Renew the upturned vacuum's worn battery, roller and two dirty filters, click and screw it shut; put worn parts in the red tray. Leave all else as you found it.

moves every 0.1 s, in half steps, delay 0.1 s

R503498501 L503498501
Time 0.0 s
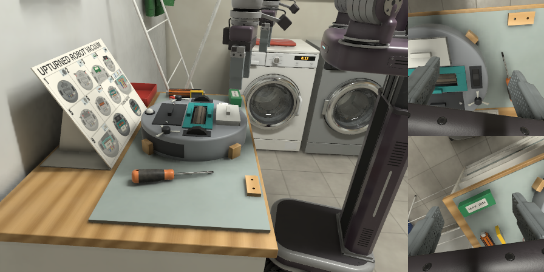C527 R559554527500600500471501404094e602443540 L524556424501600500470501405094e569448443

B501503501
B503511505
B507521510
B510532515
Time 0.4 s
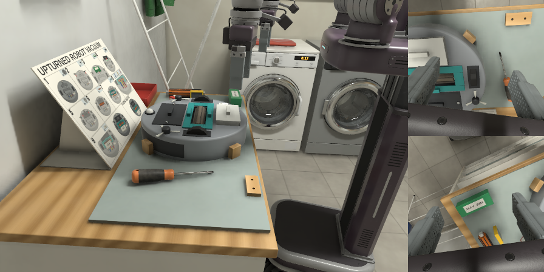C527 R556554523500600500473500404094e599443536 L524555420501600500472500404094e567449438

B513541520
B515549523
L501500497 B517556526
B518561529
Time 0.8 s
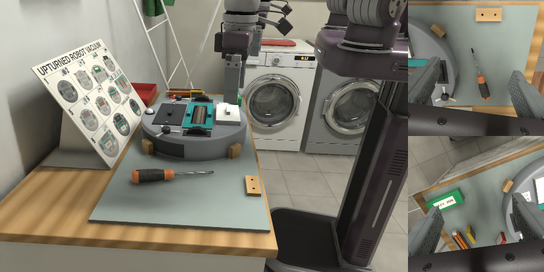C527 R543554499500600500479500402094e585443515 L517556394501600500478500402094e560449415

B519564531
B519565531
B519564530
B518561528
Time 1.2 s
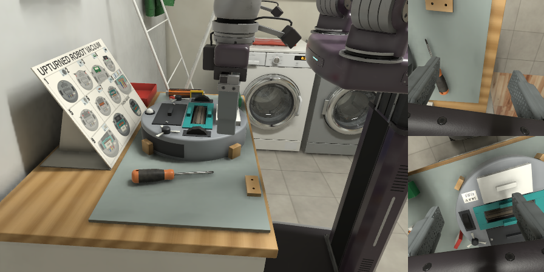C527 R528554465500600501488501401094e569443486 L512556358501600501487501401094e553448384

B516555526
B514548523
B513541520
B510532515
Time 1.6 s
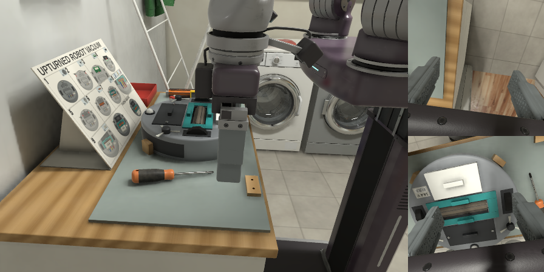C527 R519554438500600501495501400094e558443462 L510556331501600501494501400094e550448360

B507522510
B503511505
hold
hold
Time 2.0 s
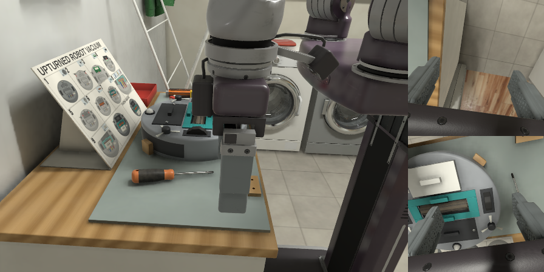C527 R517554431500600501497501400094e556443455 L510555323501600501496501400094e549448353

hold
hold
hold
hold
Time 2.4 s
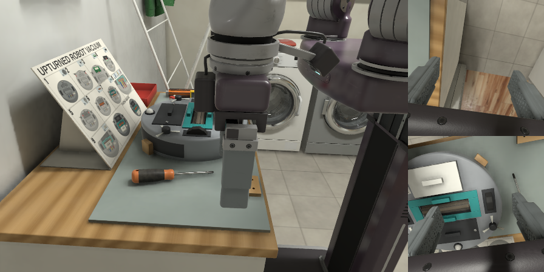C527 R517554431500600501497501400094e555443455 L510556323501600501496501400094e549449353

hold
R503498505
hold
R501500502500500500460
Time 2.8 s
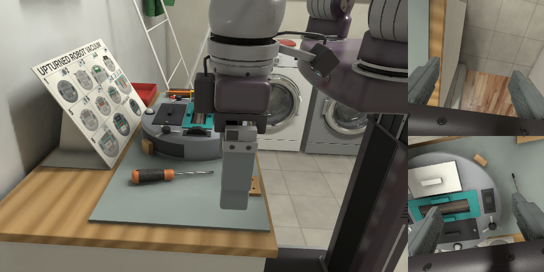C527 R517554431500600501497501400094e555443455 L510555324501600501496501400094e549448353

R487510487500496500460
R466526469500490500460
R447544451500484500490
R432556439498482501500
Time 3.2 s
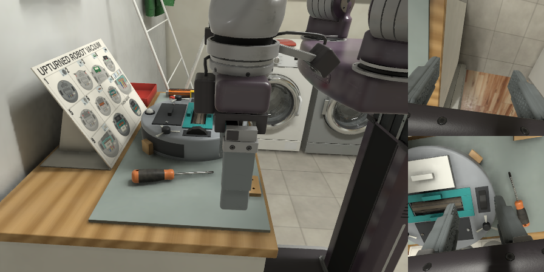C527 R510560425501600501503501400048e548449450 L510556323501600501496501400094e549448353

R424562433498480501500
R422564431497478502500
R425566432498478504500
R426570433498480504500
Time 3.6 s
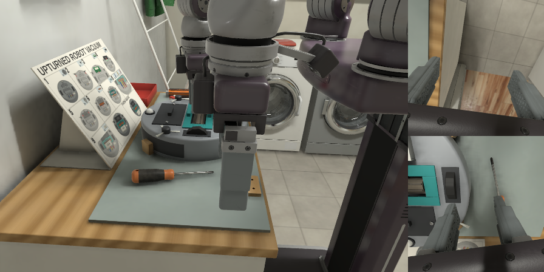C527 R494574410501600501518501402048e536468439 L510556323501600500496500400094e549448353

R437582443497482502500
R449596454497486502500
R468592473498490504500
R485578488
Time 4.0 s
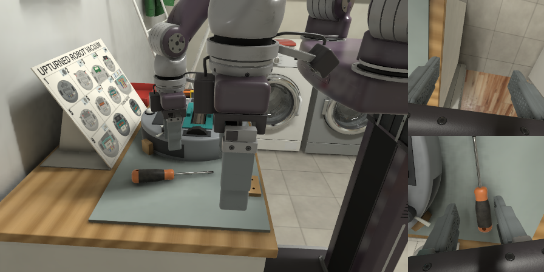C527 R484593400501600501529500404048e528492432 L510556323501600501496501400094e549448353

R497548495
R502518499
hold
hold
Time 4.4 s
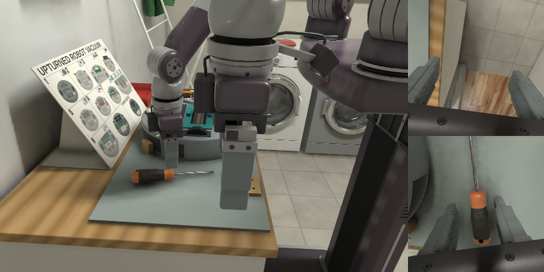C527 R483599399500600500529500404048e527498432 L510556323501600501496501400094e549448353

hold
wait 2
R502496503
hold
hold
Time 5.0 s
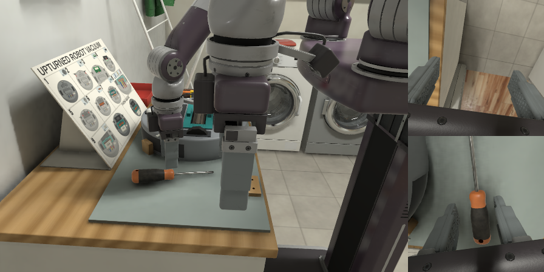C527 R483599399500600500529500404048e527497432 L510556323501600501496501400094e549448353

R504498502
hold
R503504501500502500500
R499524498500508500500
R497542495500512500500
R499552498500510500500
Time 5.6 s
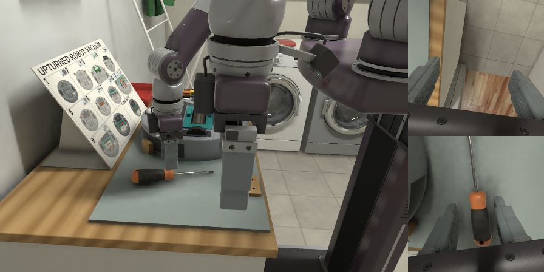C527 R483602399500600500526500403048e527503431 L510556323501600501496501400094e549448353

R500544500
R503524501
R503506501
hold
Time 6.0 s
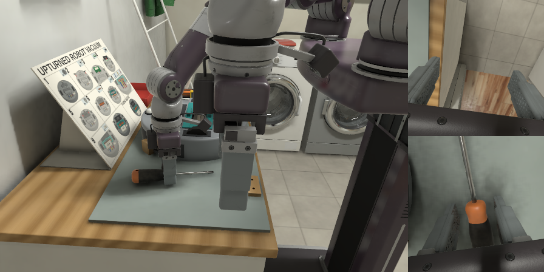C527 R483610398500600500522500403048e526509431 L510556323501600501496501400094e549448353

R502498503500500500460
R501498502500500500460
R501498502500500500460
R501498502500500500490
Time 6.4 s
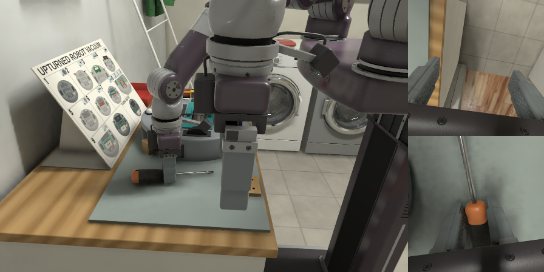C527 R482610398500600500522500403027e526509431 L510556323501600501496501400094e549448353

R504498502498500501490
R504498502498500501490
hold
hold
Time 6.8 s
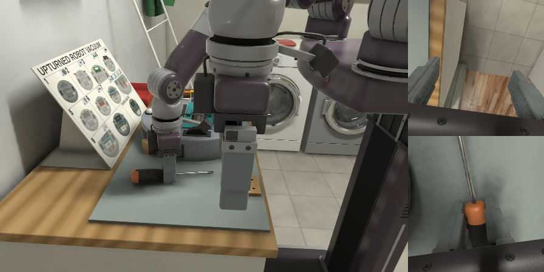C527 R483610398500600500522500403027e526509431 L510556323501600501496501400094e549448353

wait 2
R501466502 L502492539506500506466
R502434503500498500500 L500484578511500514500
R507404507497494499500 L501478602515500516500
R517392515492486498500 L501476609520502516500
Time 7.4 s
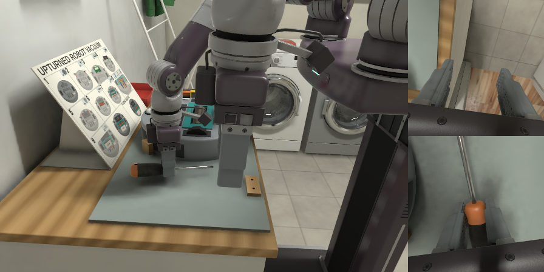C527 R483602398500600499524499403027e527497432 L510554334495600506496505400060e553444359

R531392530481468500500 L501478613525502513500
R544402543469450503500 L501478613526502512500
R553422554462438508500 L503478612527502509500
R558440560459434514500 L502478610528502506500
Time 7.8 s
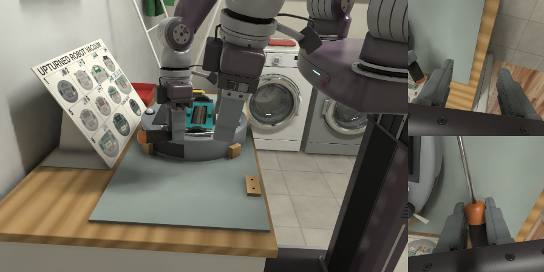C527 R489581405500598482549484414027e532471444 L509550357486597521494521402060e557440367

R558452560459434521500e538446582 L502478608529502501500e504496514
R557456559461438528500e523478547 L504478607529504498500e500496519
R557456559459438533500 L505478608530504495500
R559454562459440540500 L505476611532504491500
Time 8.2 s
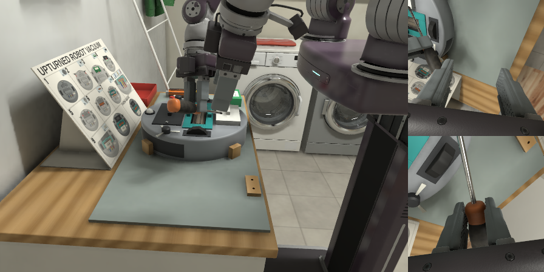C527 R501571417501589454585475453027e539461460 L509546379486591540492539408060e558439372

R558458560460446545500 L507476614533506488500
R552460555465454546500 L510474615531508485500
R533472536478470533500 L510476608529508482500
R514488515490486514500 L508478597526506481500
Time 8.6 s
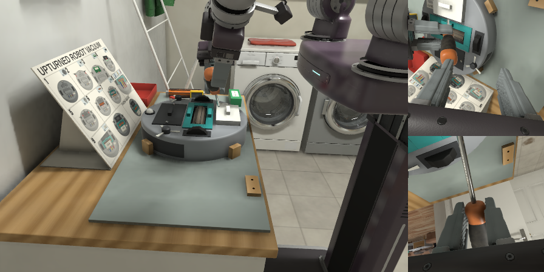C527 R512562429496572431600497492027e547459474 L510541403497581558493558419060e554440377

L505484563519504488500
L503492527
Re532514501 L503496505504502500500
Re529516501 Le496500498
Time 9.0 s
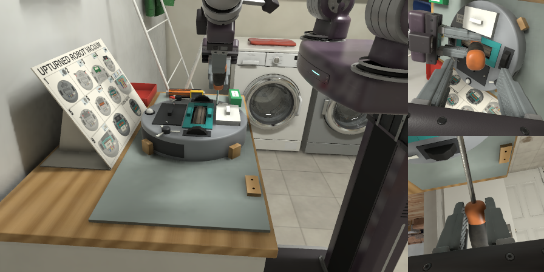C527 R512562430497571429600499496027e547460474 L510539414504575566496566425060e551441379

hold
hold
L504518517
L507538533
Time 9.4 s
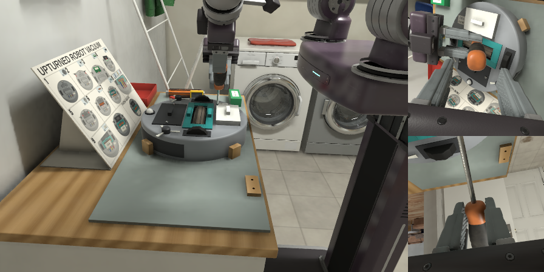C527 R512562430497571429600500496027e550462475 L511540415505574567496567426060e550442380

L509550544498498501500
L510552548
L509550547
L506544539
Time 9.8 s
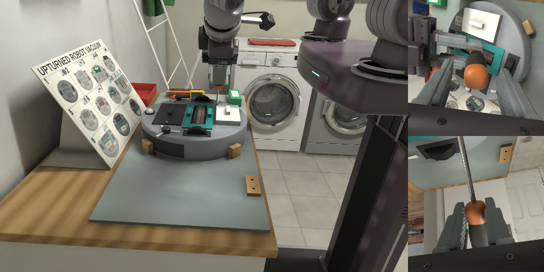C527 R512562430497571429600500496027e550461474 L512550424504575566496566425060e543447385

L505526523
hold
hold
L503498501500500500460
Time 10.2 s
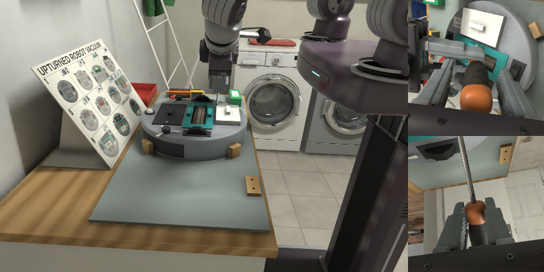C527 R512562430497570429600500496027e550461475 L512554428504575566496566425060e542450386

L503500501500500500460
L503500501500500500460
L503498501500500500490
L503498501501502502490
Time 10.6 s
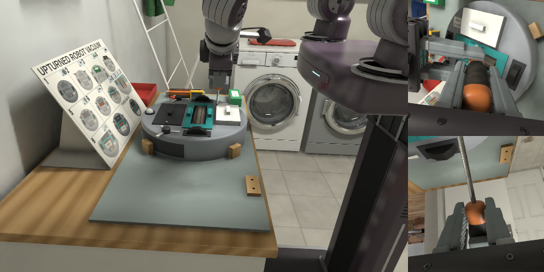C527 R512562430496571429600500495027e551461474 L512555428504575566497566425030e542450386

L503500501501502502490
hold
hold
L503498501
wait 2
R502498499500500500520
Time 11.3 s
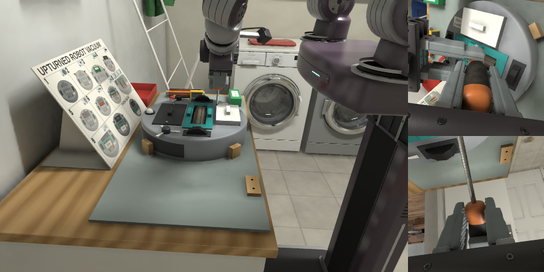C527 R512562430496571429600500495027e551461474 L512554428504575566497566425030e541450386

hold
hold
hold
R505490511
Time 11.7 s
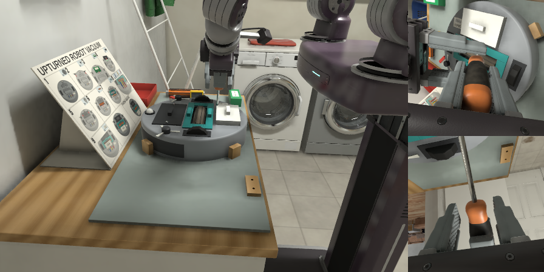C527 R512562430496571429600500495047e551461474 L512555428504575566496566425030e541450386

R507472529
R507458541
R506452546
R504464536e510476515
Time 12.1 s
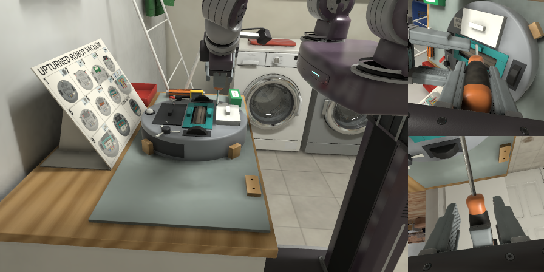C527 R513555437496571429600501495047e555456478 L512555428504575566496566425030e541450386

R504482517e497484509 Le500500500
Re492494503
hold
hold
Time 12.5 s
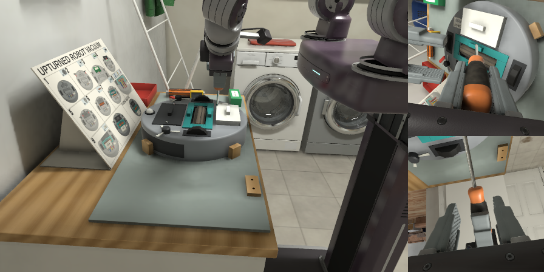C527 R513552440496571429600500495047e555454479 L512555428504575566496566425030e541450386

hold
hold
R503498498
hold
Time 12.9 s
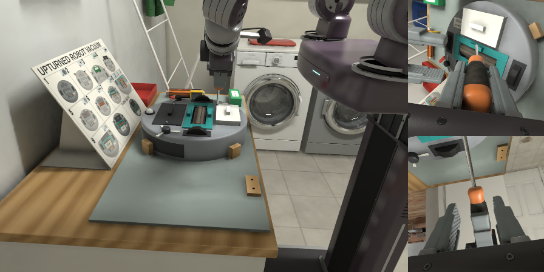C527 R513552440496571429600500495047e555454479 L512555428504575566496566425030e541450386

L502498499
hold
hold
B500499500
B500492500
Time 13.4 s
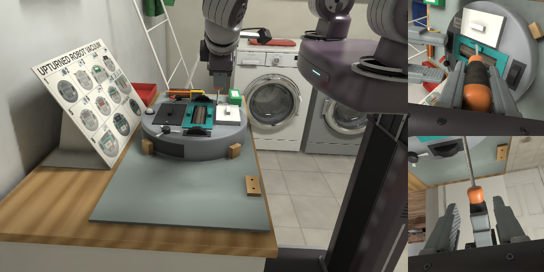C527 R513552440496571429600500495047e555454479 L512555428504575566496566425030e541450387

B500479500
B500464500
B500452499
B500444499
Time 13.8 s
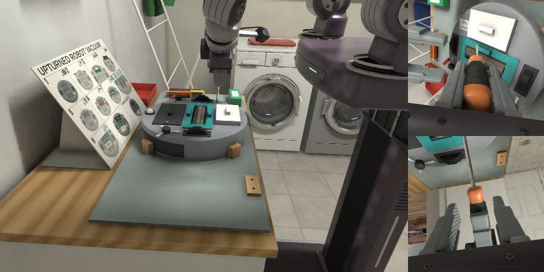C527 R514552453496571430600500495047e556454493 L513555441504575567496567426030e542450401

B500441500
B500442500
B500448499
R501498494 B500459499
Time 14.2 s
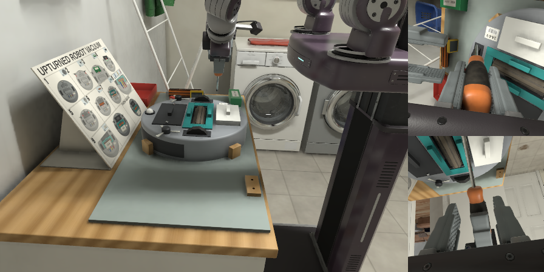C527 R515552479496570429600500495047e557454517 L514555467504575566496566425030e543450425

B500472500
B500487500
hold
hold
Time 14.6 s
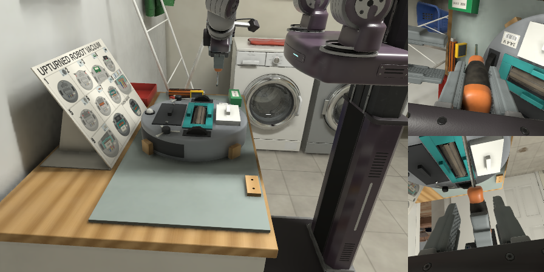C527 R515552486496571429600500495047e557454525 L514555474504575566496566425030e543450432

hold
hold
hold
hold
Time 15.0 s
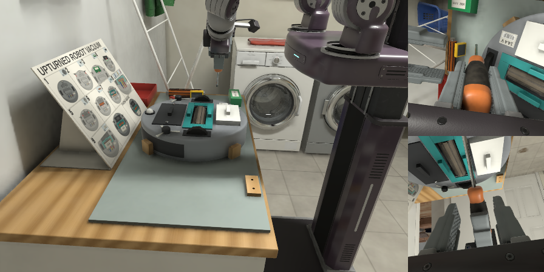C527 R515552485496571429600500495047e557454525 L514555474504575566496566425030e543450432

hold
hold
R490512525515502505500 L492492498495526525500
R475526557529504508500 L482488502487552551500
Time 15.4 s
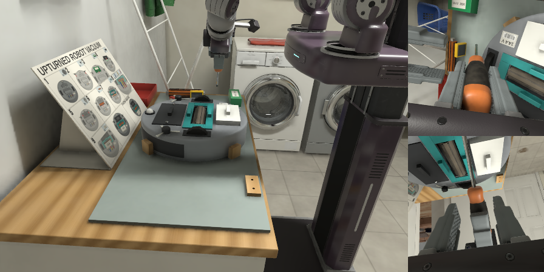C527 R514553487495573432600502494047e557454525 L513554474504576565486565425030e544449432

R465538582540506510500 L476484503482570564500
R459546595549506506500 L473482503478580566500
R456548602553504502500 L468482502479586563500
R455546605553502497500 L464484504477590560500
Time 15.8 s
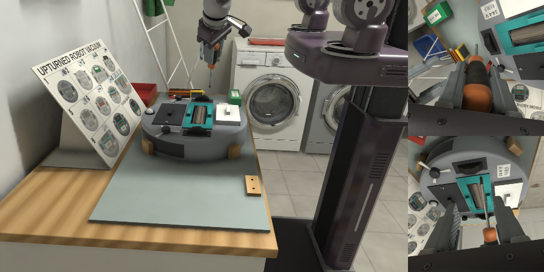C527 R505562506489590459599509493047e553454526 L507551474499585552422532446030e548447436

R458546605552502493500 L464486504475592554500
R460544601551502486500 L463486505475594549500
R466536588544500486500 L464486507474594545500
R474528571535500487500 L462486508474598541500
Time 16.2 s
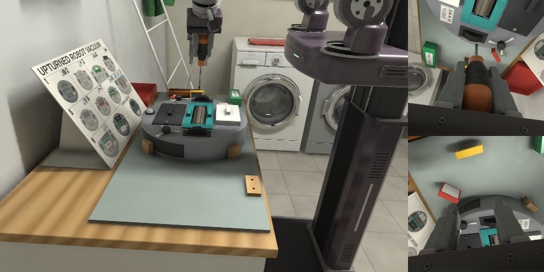C527 R496571526497600491600503495047e541459528 L499549475497593536401493510030e548446440

R486514542521502491500 L459488507475600535500
L458490508473600529500
R503498501504500500500 L458490508473602524500
L458492508474604519500
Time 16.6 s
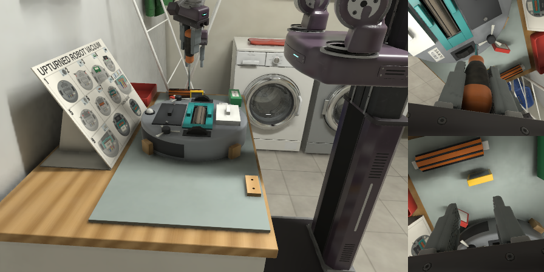C527 R494573532501600500600499495047e538462528 L488547477498599516447485584030e544450445

L455498508475606513500
L454506510478602510500
L462522508482584505500
L474534505487560501500
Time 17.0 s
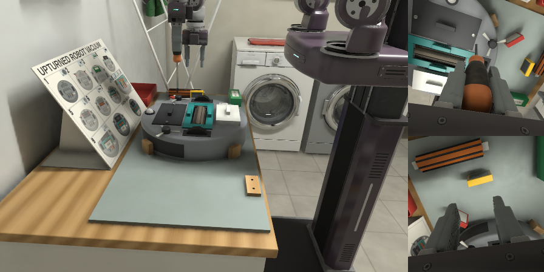C527 R494574532501600500600499495047e538462528 L480549478500600503507497600030e536458452

L489524502494532499500
L500508500
L503498498501500502500
hold
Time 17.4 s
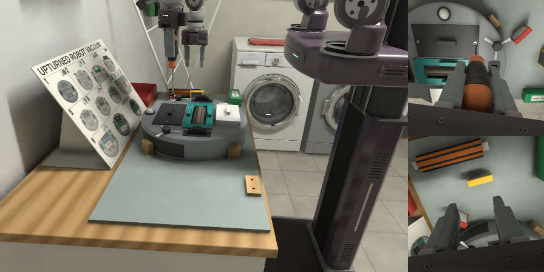C527 R494573532501600500600499495047e538462528 L478552479500600500522500598030e533461453

hold
hold
hold
hold
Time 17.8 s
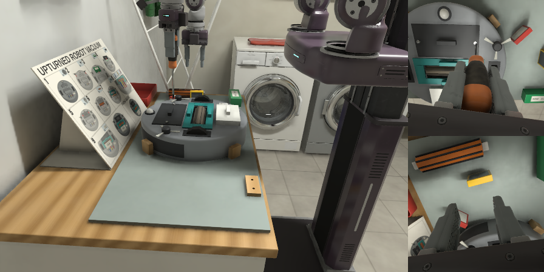C527 R494574532501600500600499495047e538462528 L478552479500600500521500598030e533461453

L503496498
hold
hold
hold
L504510495
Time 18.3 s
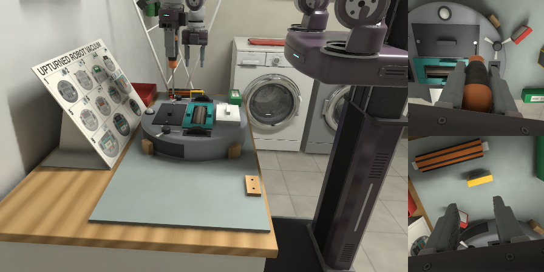C527 R494573532501600500600499495047e538462528 L478552479500600500521500598030e534461453

L505522492
L506524494499500498500
L503518498499492498500
L503510498500450500500
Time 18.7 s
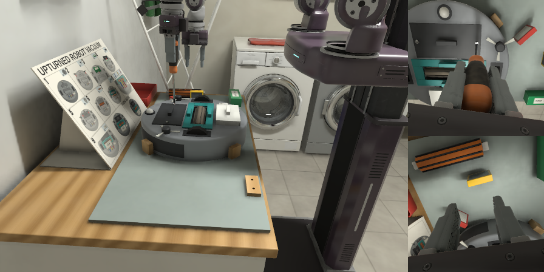C527 R494573532501600500600499495047e538462528 L478557478501600499519500598030e532463454

L503502498501408502500
L505500497501386502500
L503500498500382500500
L503500498500380500500
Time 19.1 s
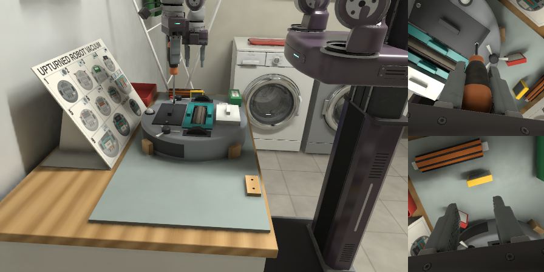C527 R494573532501600500600499495047e538462528 L479557478500600500446500584030e533463453

L503500498500382500500
L506500498500382500500
L504500500500382500500
L504500500501382497500
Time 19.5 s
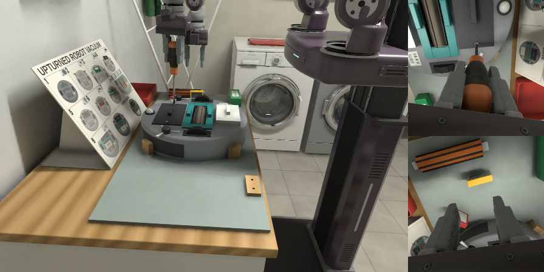C527 R494573532501600500600499495047e538462528 L479557478499600500401499512030e533462453

L504500500501382497500
L504500500502382499500
R502498499 L503500501502382499500
L503500501501382497500
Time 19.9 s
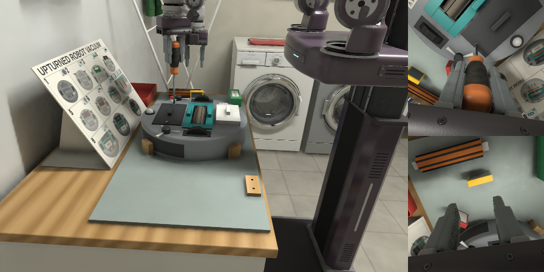C527 R494574532501600500600499495047e538462528 L479557478500600500428500431030e533462453

L501500502501382497500
L503500501502380499500
L503500501500380500500
L501500502500382500500
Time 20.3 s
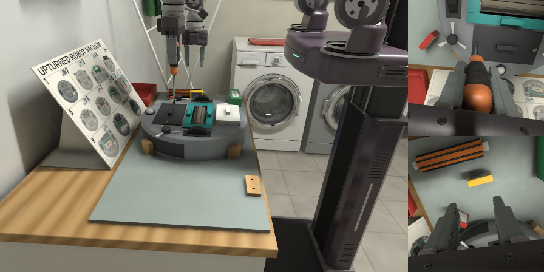C527 R494574532501600500600499495047e538462528 L479557479500600499507499400030e533463454

L500500500502382499500
L499500498503382501500
L499500498503382501500
L499500498500382500500
